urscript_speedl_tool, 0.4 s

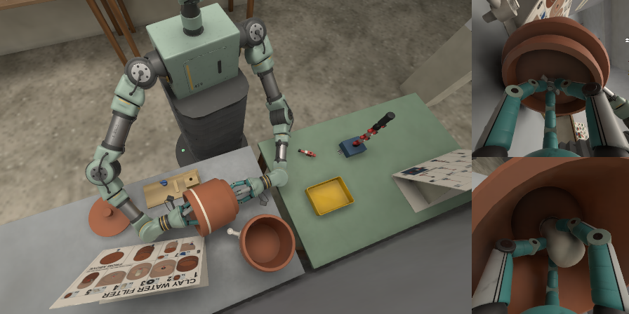R -101 912 158, 92 0 38, 35 -39 -85, 34, tips 0 -14 139, 38 -4 143, -17 16 143. L -3 915 200, -92 1 -39, 6 -98 -17, 15, tips 0 16 145, 9 -10 145, -15 -9 146. Base. Camera 1008, 2 92 39, 100 -3 0

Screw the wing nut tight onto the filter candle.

speedl(in_tool([0.000, 0.001, -0.001, 0.00, -0.01, 0.43]), a=5) # right
rq_move(238) # right
set_thumb([0.000, 0.018, -0.005]) # right
set_index([-0.003, -0.003, 0.014]) # right
set_middle([0.007, 0.008, 0.012]) # right
speedl(in_tool([-0.002, -0.001, 0.000, 0.02, -0.01, 0.48]), a=5) # left
rq_move(255) # left
set_thumb([0.000, -0.006, -0.004]) # left
set_index([-0.009, 0.005, -0.007]) # left
set_middle([0.008, 0.004, -0.005]) # left
set_base([0.000, 0.000, 0.000])
